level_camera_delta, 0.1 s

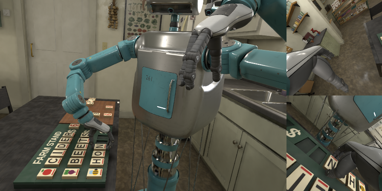R -149 441 713, 0 100 0, 99 0 11, 47, tips 15 15 125, 21 77 125, 4 77 126. L 118 51 344, 0 100 0, 73 0 68, 96, tips 15 12 123, 21 -106 124, 4 -106 125. Base. Camera 1234, 2 27 96, 100 -9 0

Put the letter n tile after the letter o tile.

R500500500500500500503t500498500i500501500m500501500 L500500500 B500500500
